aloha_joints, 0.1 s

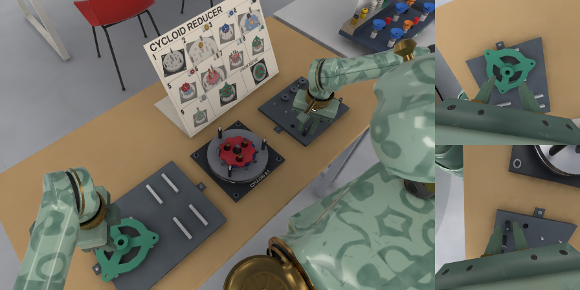R joints 86 44 -82 123 118 -115 -12, 412 -165 48, 0 0 -100, 79 61 0, 23. L joints 103 93 -88 125 -126 115 66, 357 430 116, 1 0 -100, 96 -29 1, 50. Torso joints 272. Base. Camera 66 308 754, 50 -25 -83, -48 -88 -2
[1.800, 1.627, -1.532, 2.179, -2.198, 2.012, 1.157, 0.46, 1.496, 0.773, -1.431, 2.143, 2.059, -2.010, -0.205, 0.21, 0.272, 0.000, 0.000, 0.000]

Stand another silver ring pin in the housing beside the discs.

[1.800, 1.627, -1.532, 2.179, -2.198, 2.011, 1.157, 0.46, 1.497, 0.772, -1.431, 2.141, 2.062, -2.010, -0.206, 0.07, 0.272, 0.000, 0.000, 0.000]
